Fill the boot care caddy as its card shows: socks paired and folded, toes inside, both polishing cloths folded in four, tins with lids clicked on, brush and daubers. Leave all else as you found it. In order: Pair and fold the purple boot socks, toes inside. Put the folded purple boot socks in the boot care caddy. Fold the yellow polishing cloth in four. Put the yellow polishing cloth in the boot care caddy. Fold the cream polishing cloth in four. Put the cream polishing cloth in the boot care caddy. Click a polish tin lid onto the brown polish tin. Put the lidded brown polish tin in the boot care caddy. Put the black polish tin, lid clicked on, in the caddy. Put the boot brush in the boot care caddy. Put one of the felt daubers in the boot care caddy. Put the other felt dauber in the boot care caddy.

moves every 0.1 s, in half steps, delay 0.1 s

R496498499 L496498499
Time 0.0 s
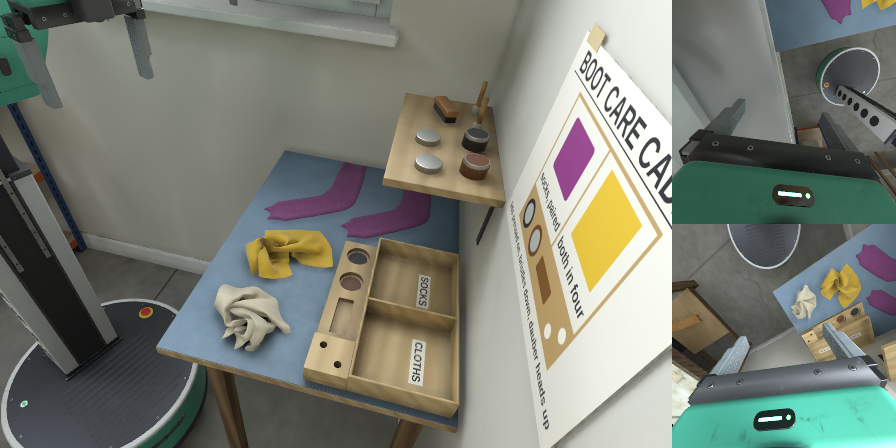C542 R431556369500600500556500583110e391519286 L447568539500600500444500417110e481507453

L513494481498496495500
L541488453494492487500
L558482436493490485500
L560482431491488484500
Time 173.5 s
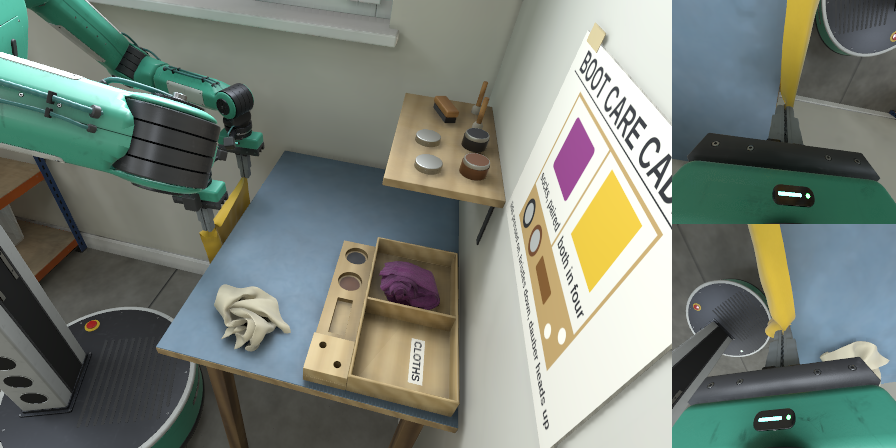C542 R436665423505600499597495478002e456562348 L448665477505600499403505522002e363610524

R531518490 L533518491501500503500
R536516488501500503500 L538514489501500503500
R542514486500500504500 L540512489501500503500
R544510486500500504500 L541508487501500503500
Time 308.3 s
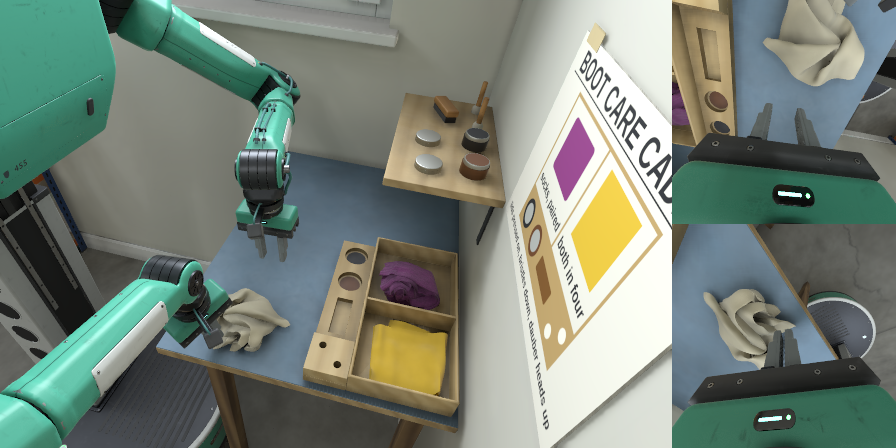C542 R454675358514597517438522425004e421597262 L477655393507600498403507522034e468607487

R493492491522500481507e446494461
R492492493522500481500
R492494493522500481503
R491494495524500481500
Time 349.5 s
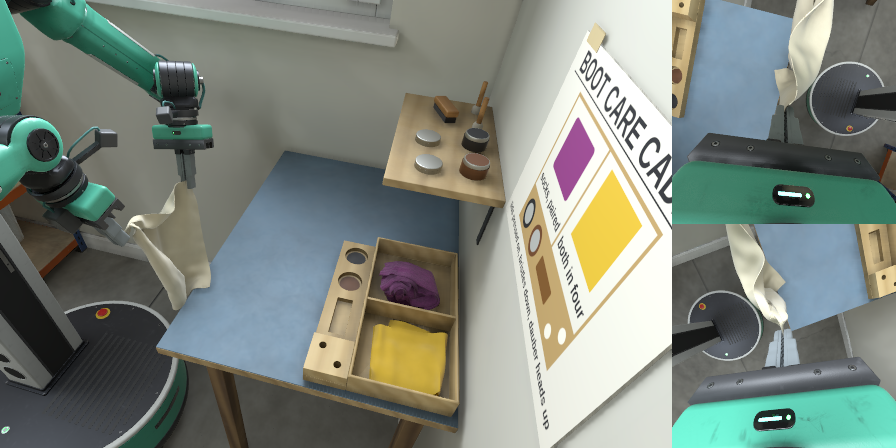C542 R418623368522595521592487463002e383570266 L429633420508591459402514512002e388621520

R494526498483490500500 L500500511522504493500
R494526498482490502500 L500500511522504493500
R494526498482490502500 L500498511522504493500
R496524499485490501500 L499498508522504493500e537486486
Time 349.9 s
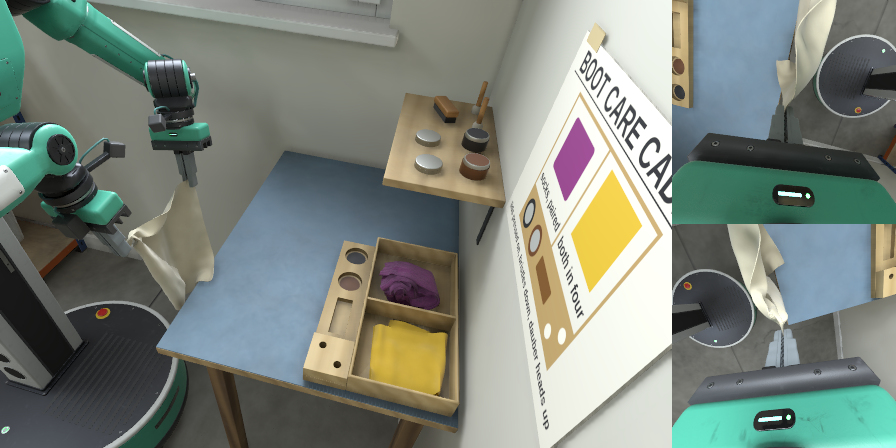C542 R417629368519598511595484472002e388571270 L430633423512596475403516518002e394619517

R496518499487492500500 L498498506517504494500e535480492
R496512499491494501500 L499498504512502496500e527482497
hold
hold
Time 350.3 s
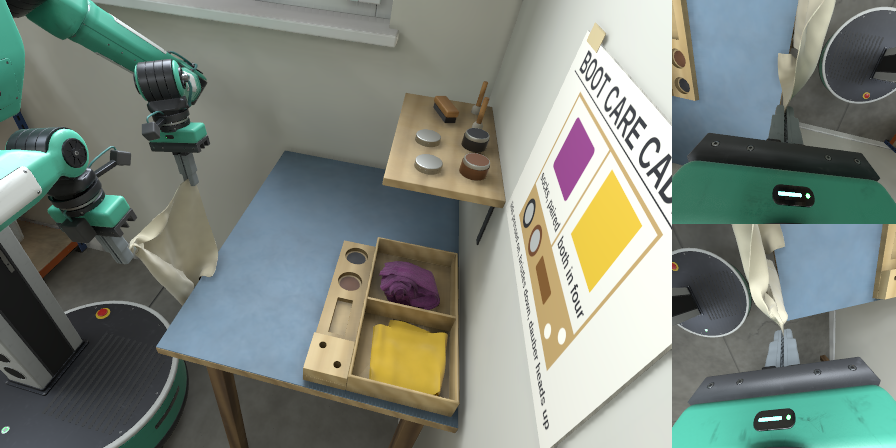C542 R417633367518598503596483479002e392571274 L430633424515598486404518521002e401616515

hold
hold
hold
hold
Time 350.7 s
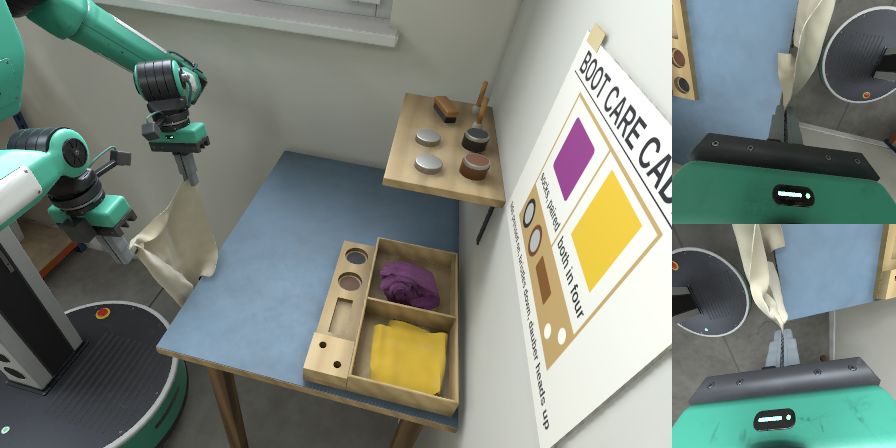C542 R417633368518598503596483479002e392571274 L430633424515598486404518521002e402615515

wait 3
R494498500 L495496502
R489494500 L492494504e506490507
R487492500 L490494505e507486509
R489492500 L488492504e505490508
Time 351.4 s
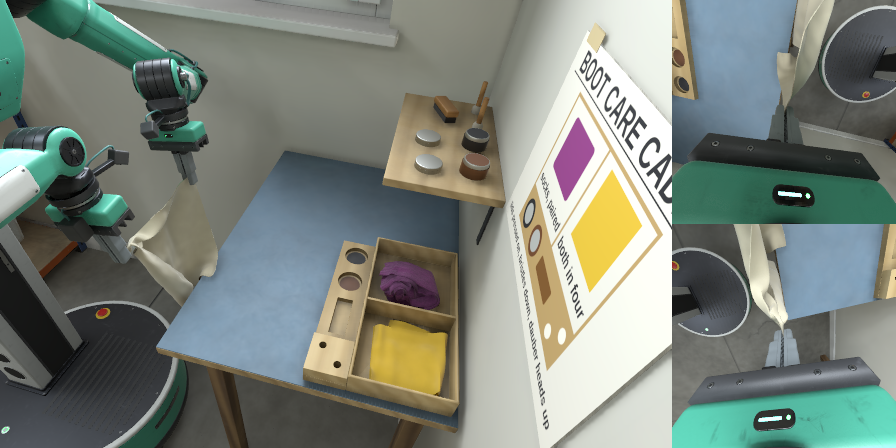C542 R416632367518598503596483478002e392571274 L429633425515598486404518521002e402614516

R489494500 L488492504e504490506
R487494500 L490494505e504490506
R487494500 L490494505e504490508
R487492500 L488492504e504490506
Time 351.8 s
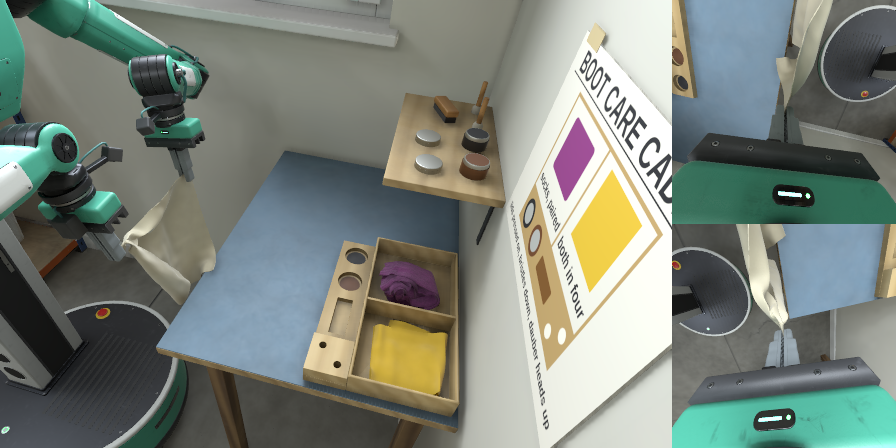C542 R414631367518598503596483479002e391571274 L427632426515598486404518521002e403612518

R487492500 L488492504e504490506
R487494500 L490494505e504490506
R489494502 L490494505e504490506
R489494502 L490492505e504490506
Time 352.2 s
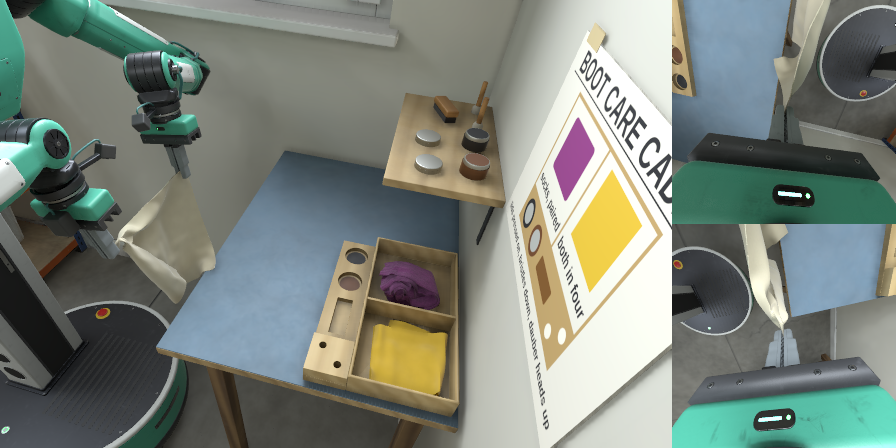C542 R412630367518598503596483479002e391571274 L425630427515598486404518521002e403610520

R489494500 L490494505e504488508
R493496497 L494496504e507484509
R496498494 L499498504e507482509
R498498495 L500498504
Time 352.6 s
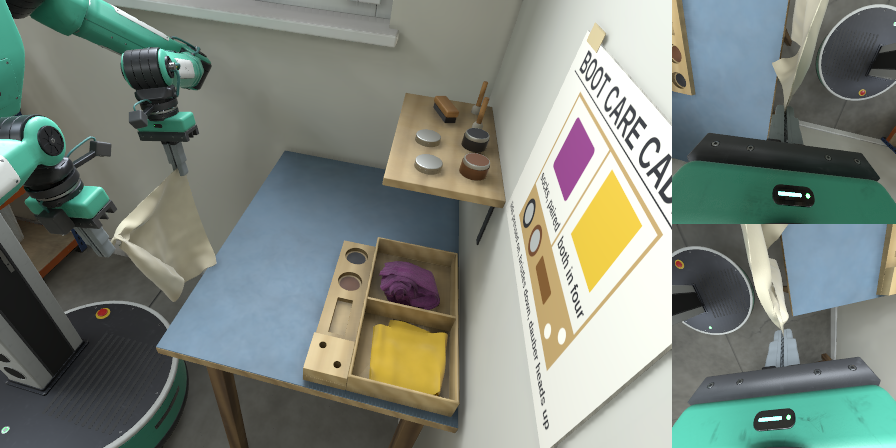C542 R410629367518598503596483479002e391570273 L424630428515598486404518521002e404607522

R498498495 L498498506
R496500494 L498498506
L500498506
R496498494 L500498506
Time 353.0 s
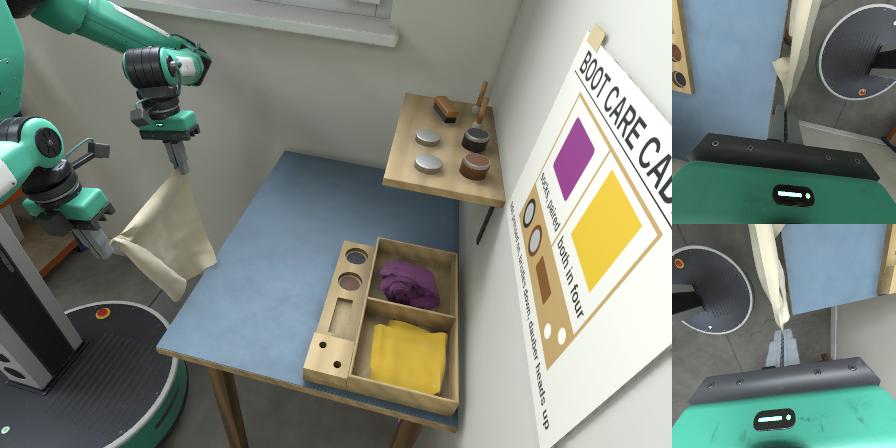C542 R410629366518598504596483479002e390570272 L424629429515598486404518522002e404605524

R498498499 L497498497
hold
hold
hold
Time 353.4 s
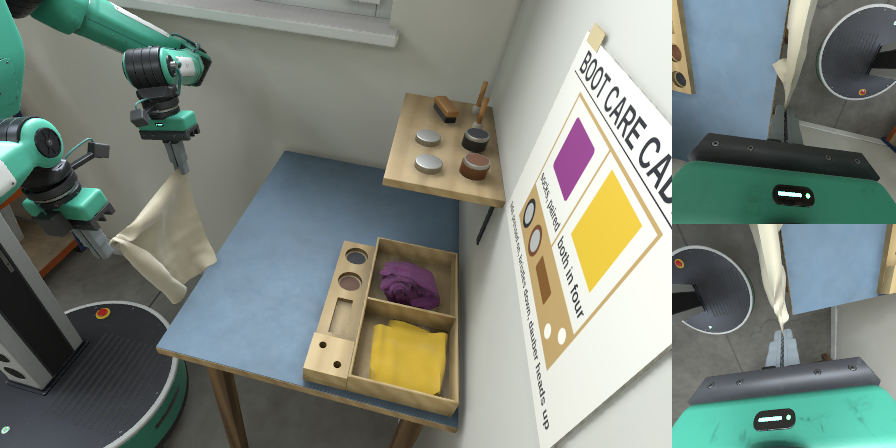C542 R410629366518598504596483479002e390570272 L424629429515598486404518521002e404605524

hold
hold
hold
hold
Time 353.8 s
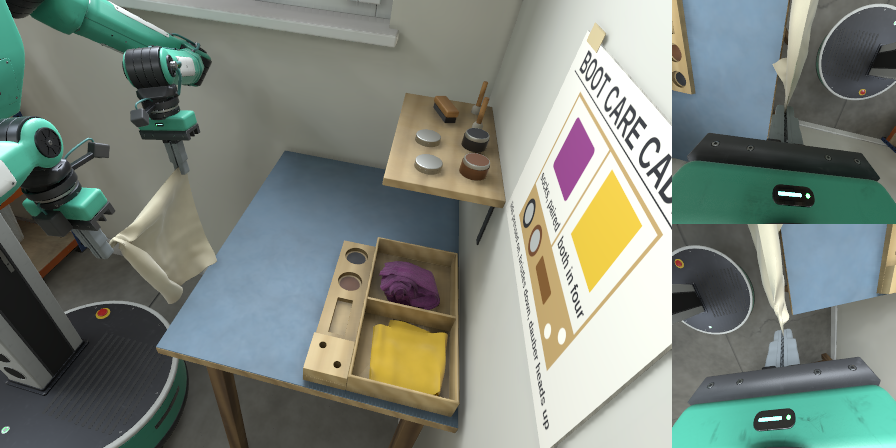C542 R410629366518598503596483479002e390570272 L424629429515598486404518521002e404605524

hold
hold
hold
hold
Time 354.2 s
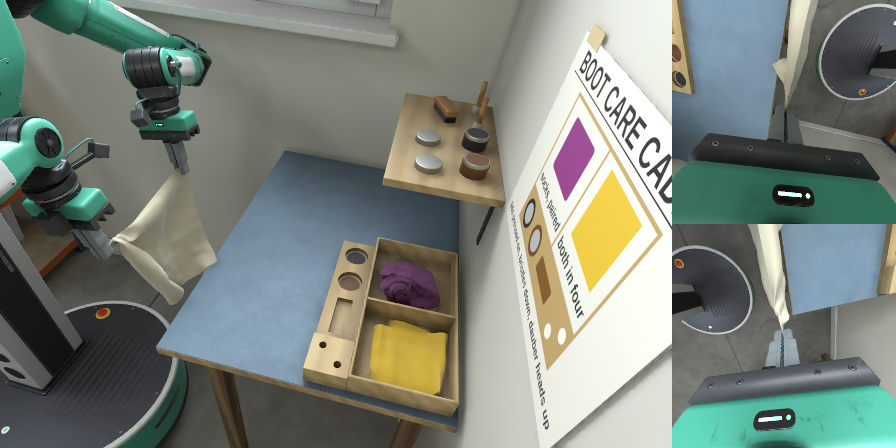C542 R410629366518598504596483479002e390570272 L424629429515598486404518521002e404605524

hold
hold
hold
hold
hold
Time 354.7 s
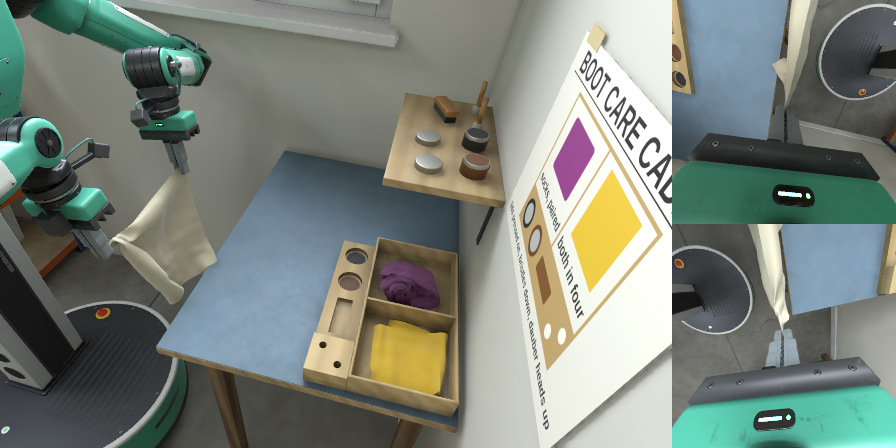C542 R410629366518598504596483479002e390570272 L424629429515598486404518521002e404605524

hold
R496500499504502506500
R496502499508502512500
R496502499515504516500
R496502500518504520500
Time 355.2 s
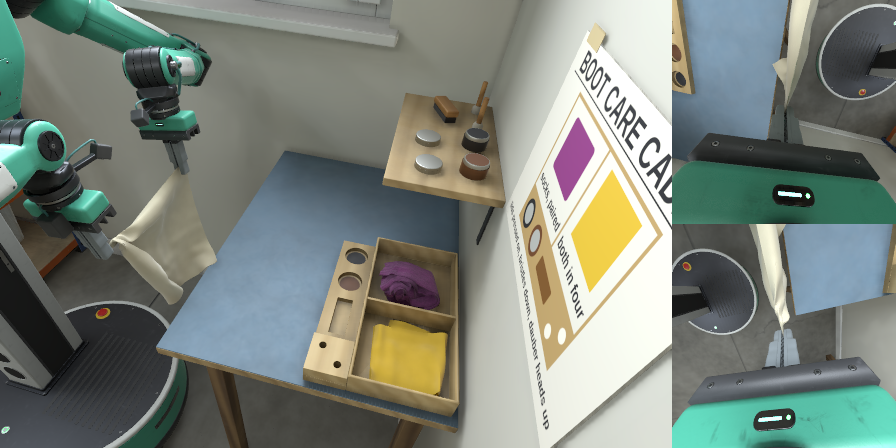C542 R410629366514599506597488477002e389570271 L424629429515598486404518521002e404605524

R498500499519504522500
R496502500519504524500
R496502500519506522500
R498502499519506522500
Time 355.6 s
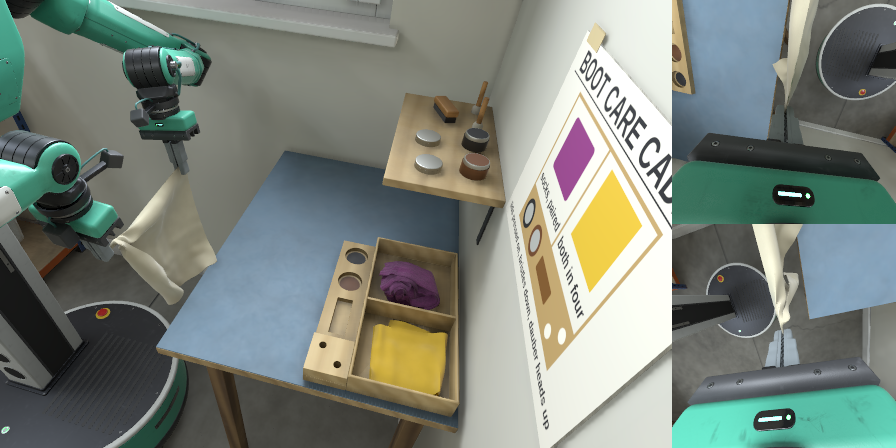C542 R410630367498598520596508473002e383572267 L424629429515598486404518521002e404605524

R498500499519504522500
R496500500519504522500
R496500500518506521500
R497500501517506523500
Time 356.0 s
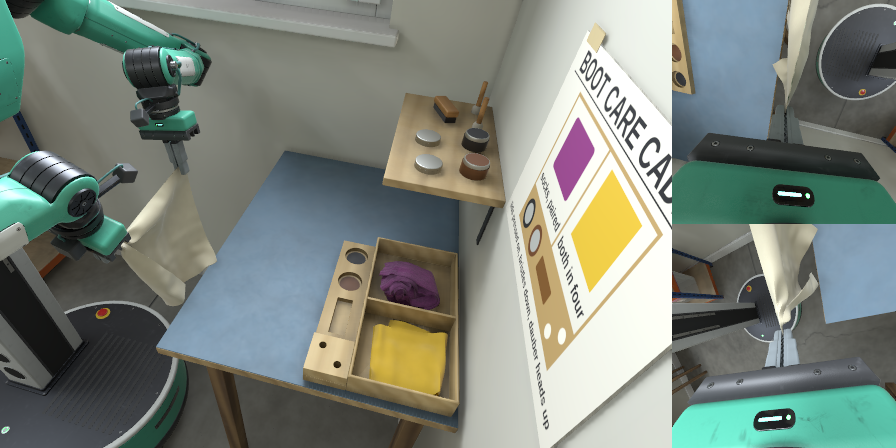C542 R410630367484593533593526472002e379575264 L424629429515598486404518521002e404605524

R497498501519504522500
R497498501519504522500
R498498499519506522500
R498498499519506522500
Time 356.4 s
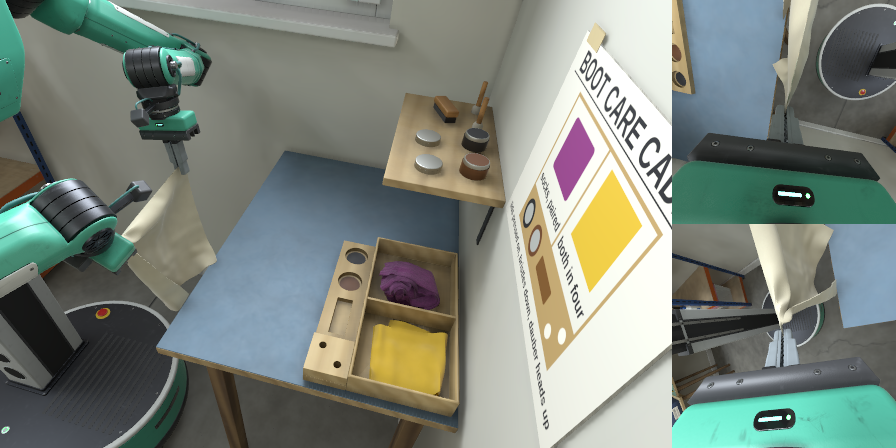C542 R410630367469582548584547474002e375579263 L424629429515598486404518521002e404605524

R498498499519506522500
R497498501519504522500
R497498501519504524500
R498496499518504521500
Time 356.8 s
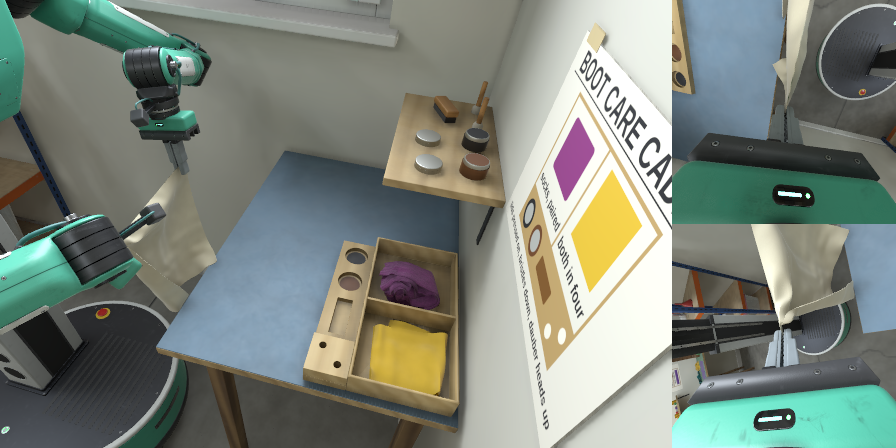C542 R410630367458567561574565480002e372584263 L424629429515598486404518521002e404605524

R498496499515504516500
R498498499510504512500
hold
hold
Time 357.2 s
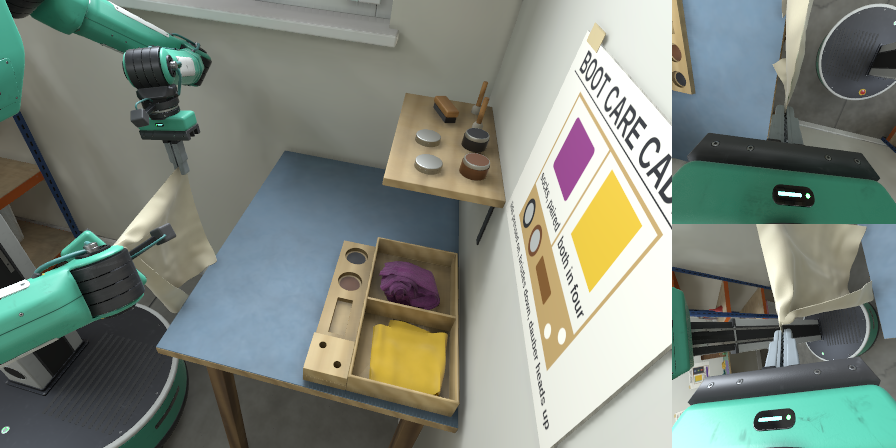C542 R410629367452554569564575485002e370588264 L424629429515598486404518521002e404605524

hold
R501486498 L501486498
R504472495 L504474495
R507462492 L507462492e532480488
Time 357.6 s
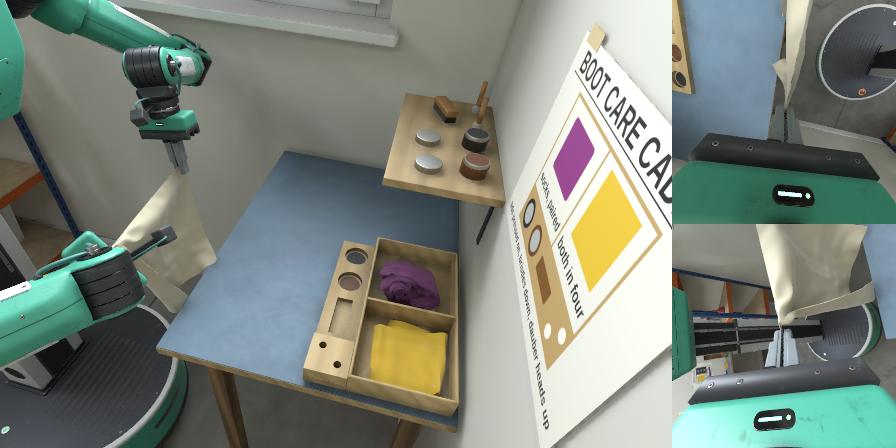C542 R410628367452553569563576486002e371588264 L424628429515598486404518521002e405605523

R510456491e510476495 L510454491e544462491
R511452489 L510450491e546456491
R511450489 L510450491e544454491
R510452491 L510452491e541452492
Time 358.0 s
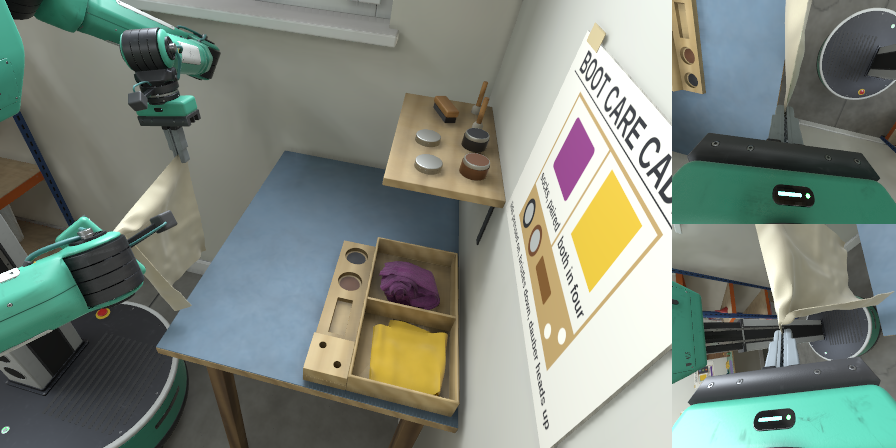C542 R413619365452553569563576485002e372583262 L427619427515598486404518522002e413598521

R510454491 L510452491e537452492
R507462492 L507462492e529462491
R504474495 L504474495e518472496
R499486497 L501486498e509486499
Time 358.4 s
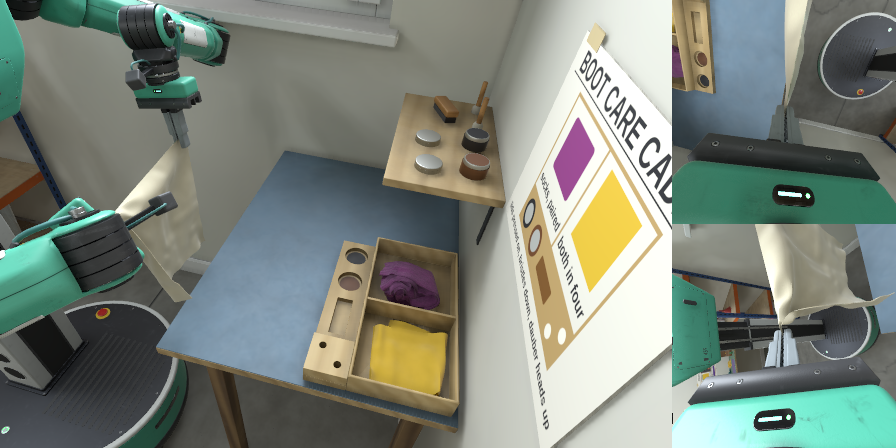C542 R415610363452553569563576485002e373579261 L429610425515598486404518522002e421588519

hold
R497498501
hold
hold
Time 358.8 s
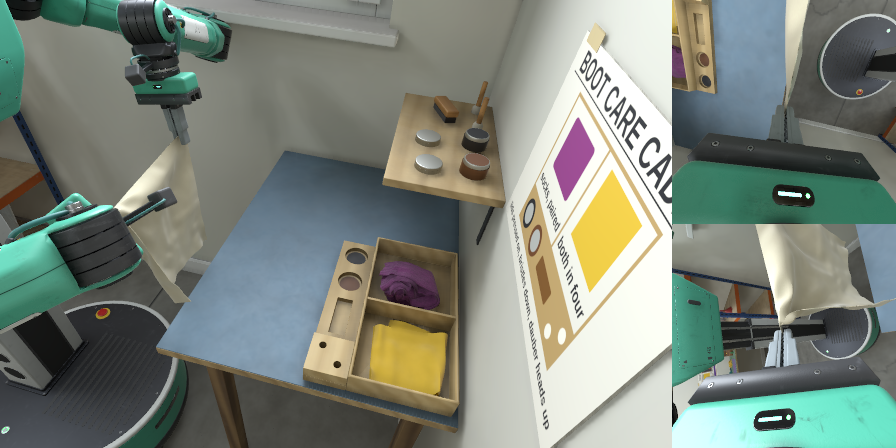C542 R415608362452553569563576485002e373578261 L429608425515598486404517522002e422587519

hold
hold
hold
hold
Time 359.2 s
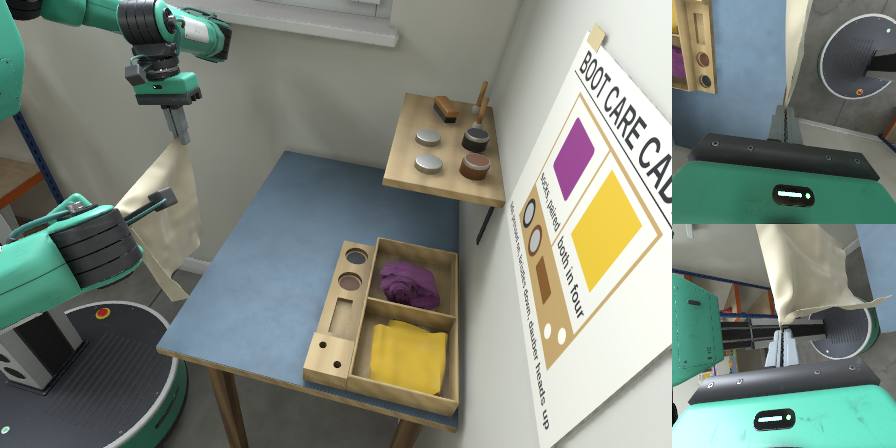C542 R416608362451553569563576485002e373578261 L429608424515598486404517522002e422587519

hold
hold
hold
hold
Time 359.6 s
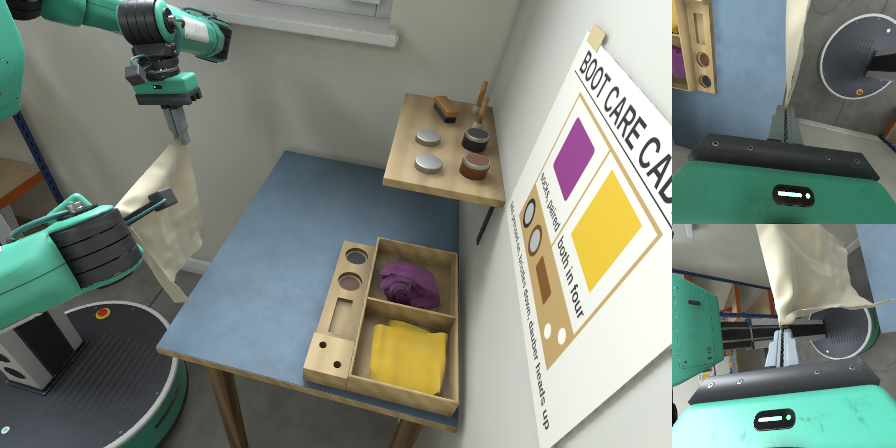C542 R416608362451553569563576486002e373578261 L429608424515598486404517522002e422587519

hold
hold
hold
hold
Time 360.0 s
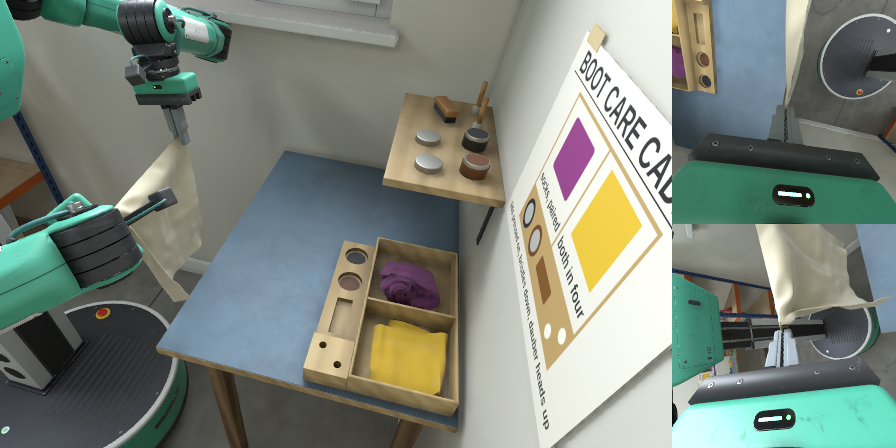C542 R416608362451553569563576486002e373578261 L429608424515598486404517522002e422587519

hold
hold
hold
hold
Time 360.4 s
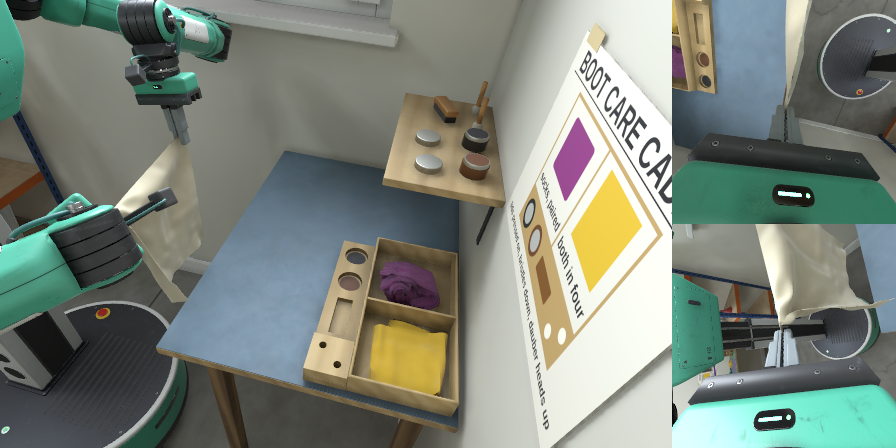C542 R416608362451553569563576486002e373578261 L429608424515598486404517522002e422587519

hold
hold
hold
hold
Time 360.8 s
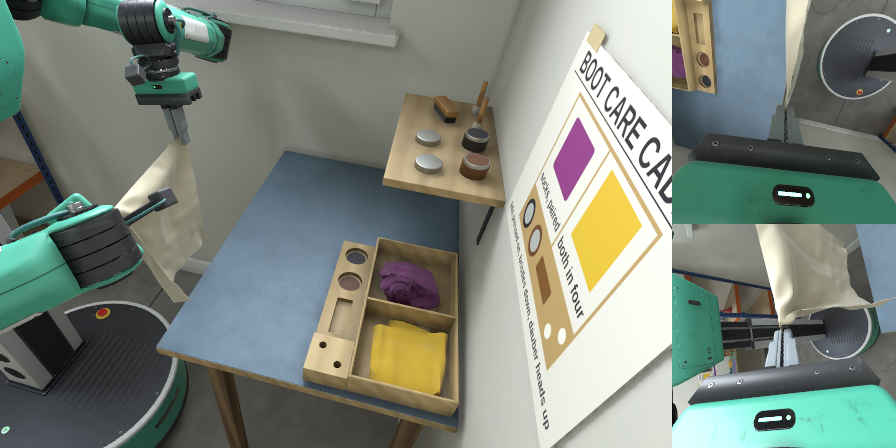C542 R416608362451553569563576486002e373578261 L429608425515598486404517522002e422587519

hold
hold
hold
R496508494504502508500 L496508494500500496500
R492518488507504515500 L493520489498500493500
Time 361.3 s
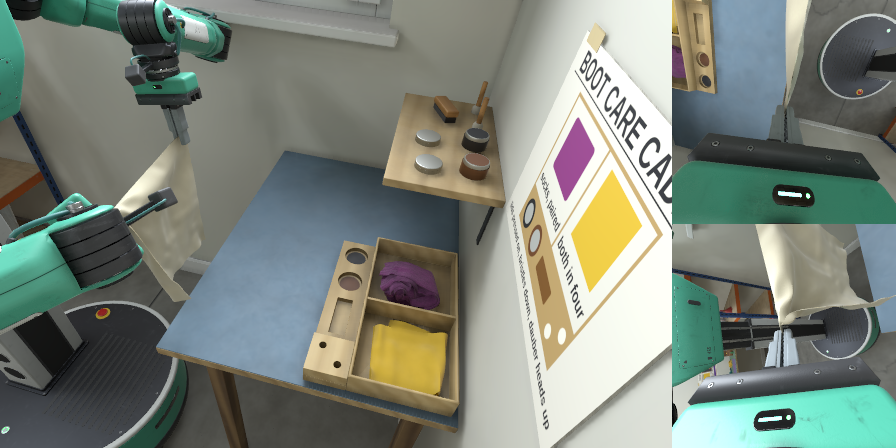C542 R416608362451553569563576486002e373578261 L429608425515598486404517522002e422587519

R489528483509508521500 L491528484498500489500
R488534481511510523500 L489532479497500486500
R486536480511508523500 L487534478497502486500
R488532481511508523500 L490532481497502486500
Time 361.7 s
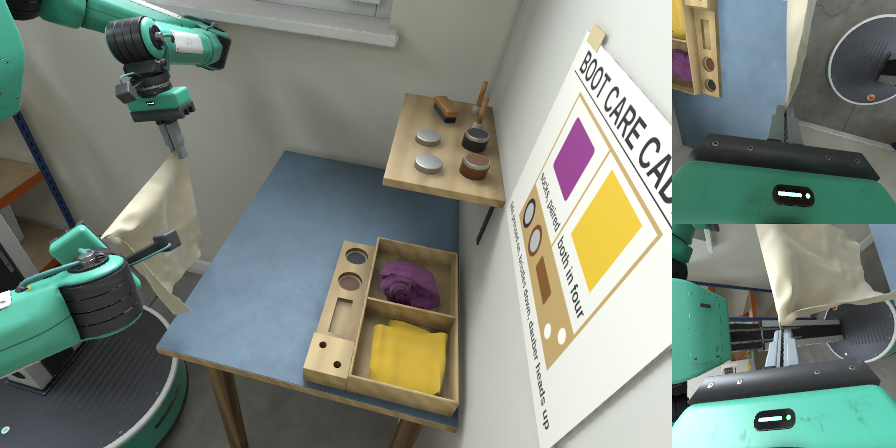C542 R414615358448539576548587488002e369583260 L428615420523596484406526521002e421591517

R490526486508506518500 L492526486498500489500
R493518491504504512500 L493516489497500490500
R496508494502502507500 L493508495
hold
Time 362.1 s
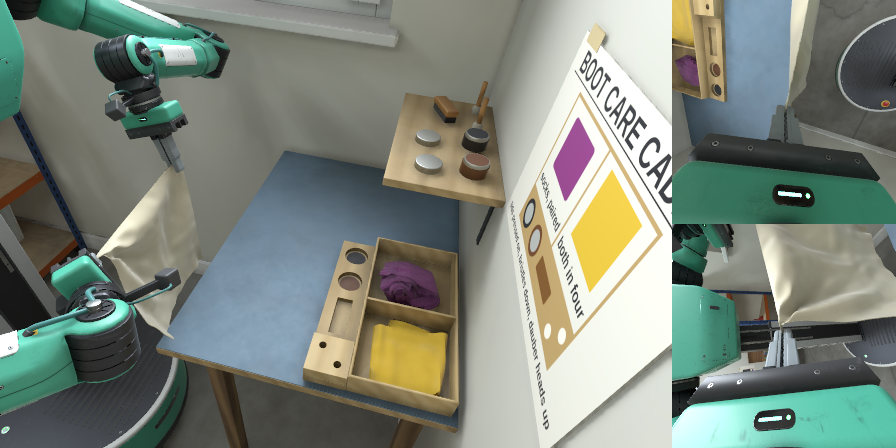C542 R413620356447529580537592491002e365587260 L427620417530594482408534521002e419595515

L499498502
hold
hold
hold
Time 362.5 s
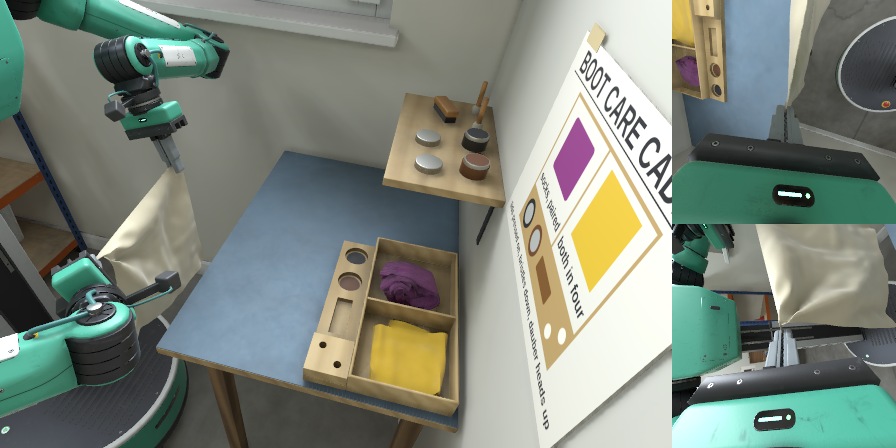C542 R413620355447528580536593491002e365588260 L427621417531593482408534521002e419596516

R497498501
hold
hold
Le496510494
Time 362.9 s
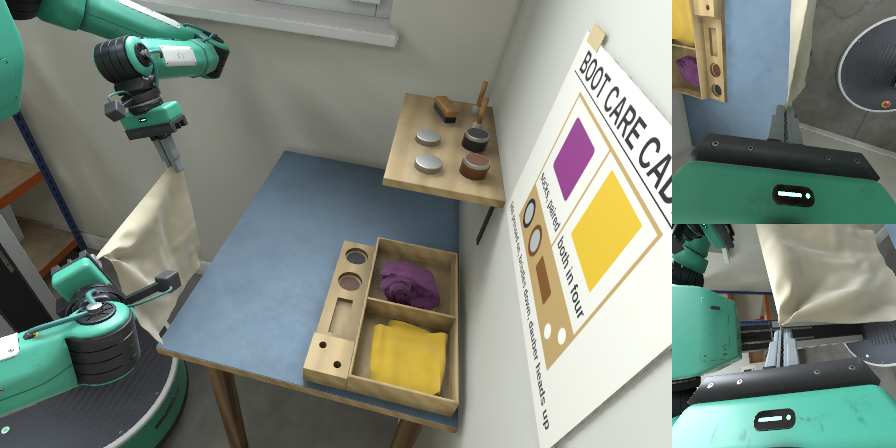C542 R413620355447528580537593491002e365588260 L427620417531593482408534521002e419596516

Le485532488
Le475550482
L497500501e469556480
Le470554476
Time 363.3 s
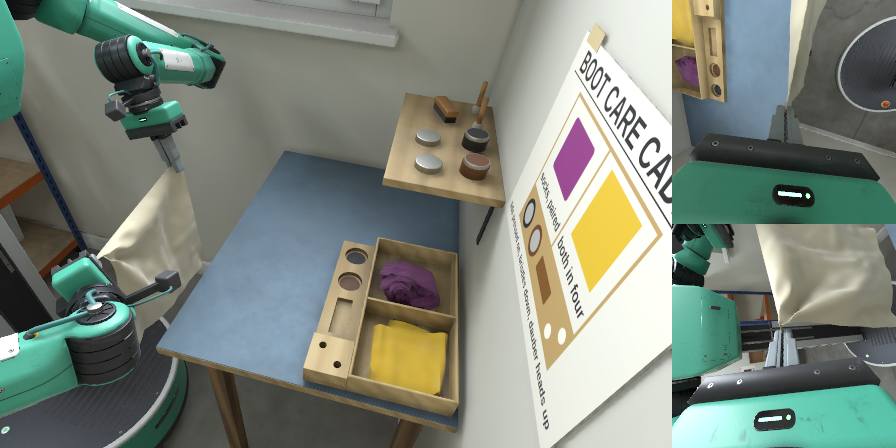C542 R413620355447528580537593491002e365588260 L427620417530594482408534521002e416602514

Le469552474
Le478536479
hold
hold
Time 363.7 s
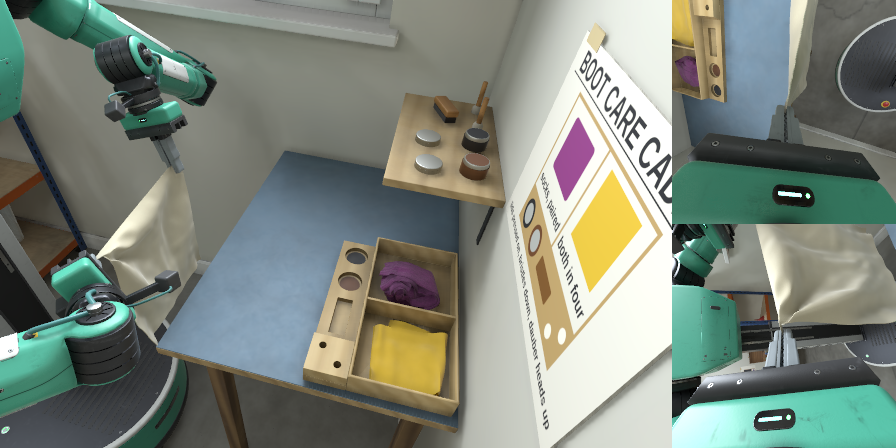C542 R413620355447528580537593491002e365588260 L427621417531593482408534521002e410613509

hold
hold
hold
hold
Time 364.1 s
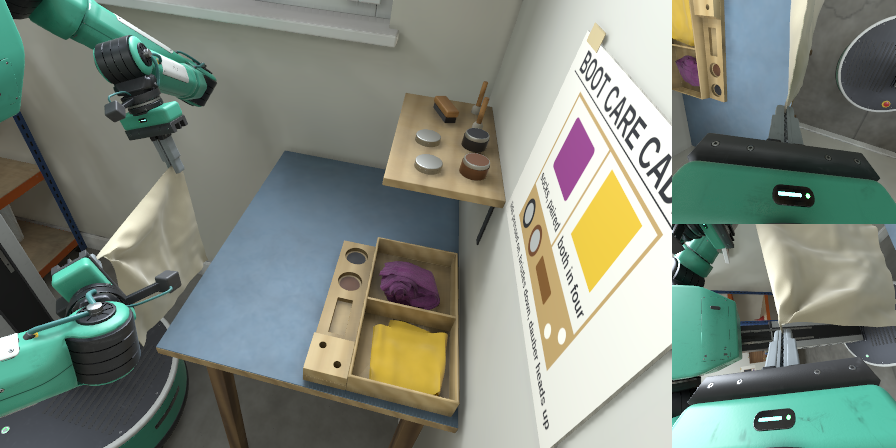C542 R413620355447528580537593491002e365588260 L427621417531593482408534521002e410613509

hold
hold
hold
hold
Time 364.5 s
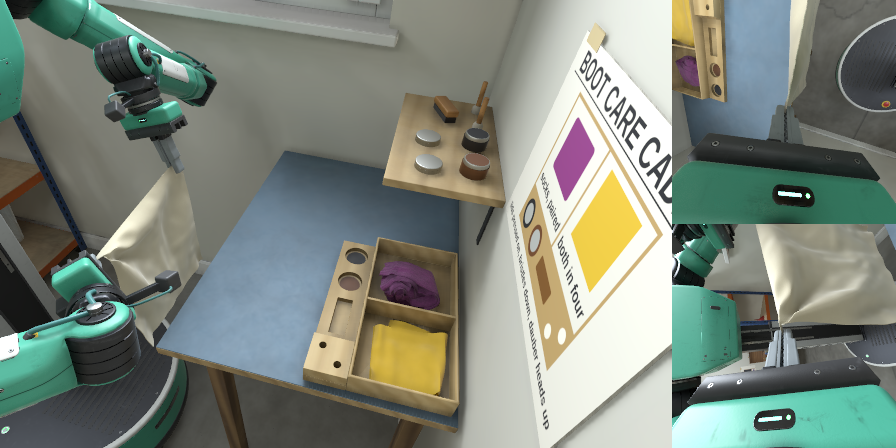C542 R413620355447528580537593491002e365588260 L427621417531593482408534521002e410613509

R491508507 L497510507502500501500e498492512
R484516515 L499520515501500503500e494484528
R481524523 L502526522500500504500e494474540
R486528527 L503530527502500507500e488476545
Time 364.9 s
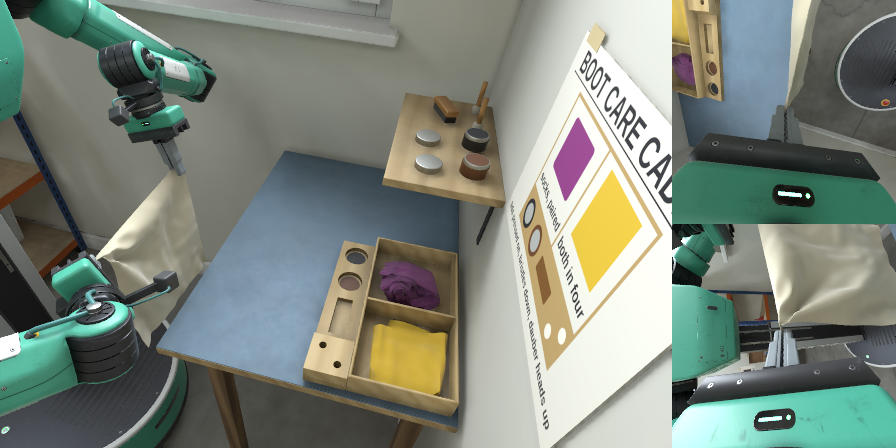C542 R411623357447528580537593491002e365589261 L427624419529594483408533521002e409611512

R496528533 L507530533502500507500
R508528537 L510528536502500507500
R511526534 L513522535500500506500
R515520529 L517516528500500504500
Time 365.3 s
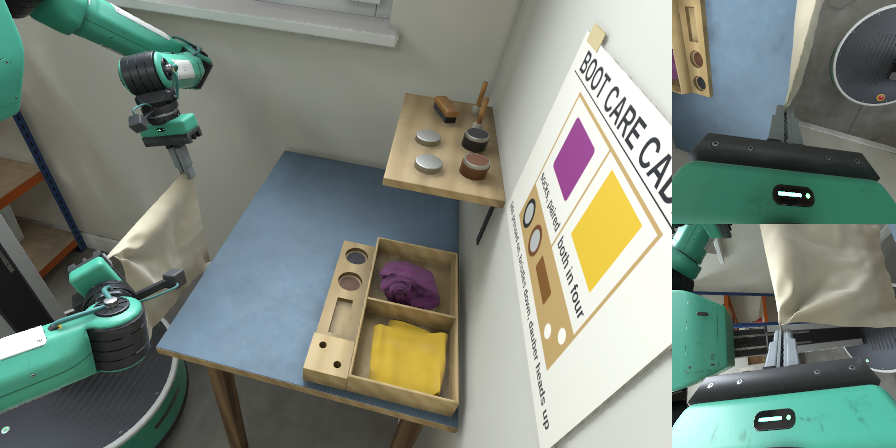C542 R410629364447528580536593492002e367593264 L429630425525596484406528521002e405606521

R525514518 L527512519502500505500
R537508510499500497500 L536508511
R547506500 L544506503501500503500
R548506497500500496500 L542504496500500504500
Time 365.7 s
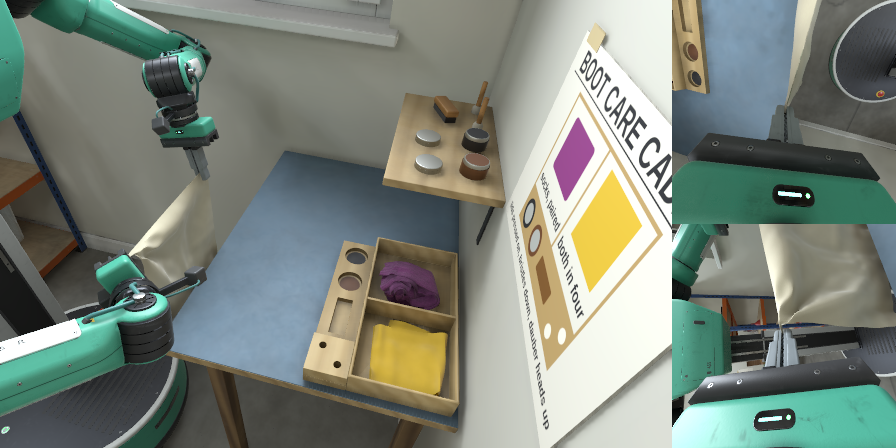C542 R417632368447529580537593491002e372596270 L435633429521597485405524522002e404603526

R545504493500500496500 L539504493
R542502490498500495500 L538502491501500503500
R543502488498502493500e528490517 L538502491501500503500
R543502488498500493500 L540500491
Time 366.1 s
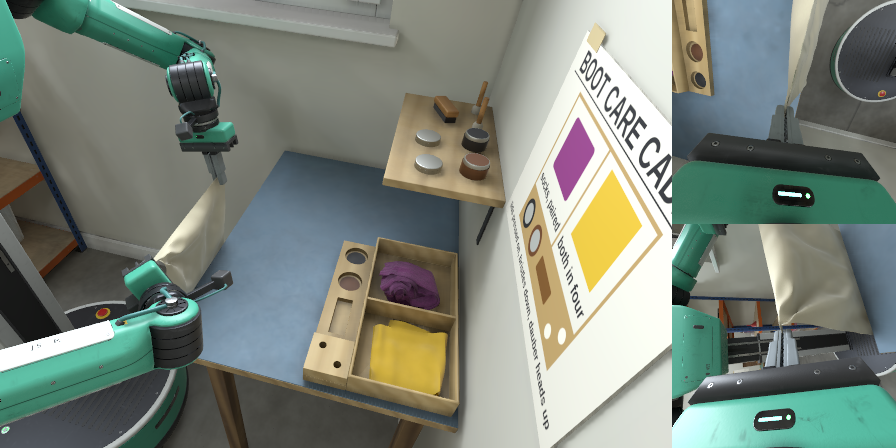C542 R429634367448531580541591490002e379596275 L446634428518597486405520522002e407604522

R543504488498500493500 L540500489499500502500
R542502490498500493500 L540502489501500503500
R542502490498500493500 L541502492501500503500
R542502490498500493500 L540502491
